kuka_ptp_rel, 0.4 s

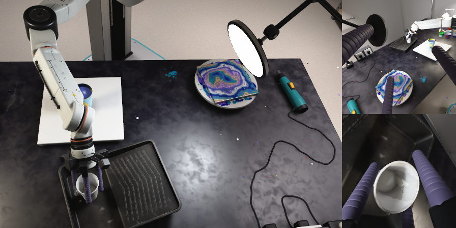R joints 96 81 78 61 62 53 -76, 641 -875 842, 52 -43 -74, 56 -48 67, 69. L joints 144 53 51 108 36 -44 106, 571 32 1225, 14 -99 -7, -99 -15 3, 116. Torso joints 597. Camera 976 -1074 1819, -27 51 -81, 79 61 12

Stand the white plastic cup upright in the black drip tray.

R: PTP_REL {A1 -0.81, A2 -0.25, A3 -0.16, A4 -0.26, A5 0.48, A6 -1.00, A7 0.60}
R: GRIP(67.6)
L: PTP_REL {A1 -0.05, A2 -0.02, A3 0.01, A4 -0.02, A5 0.01, A6 0.00, A7 -0.04}
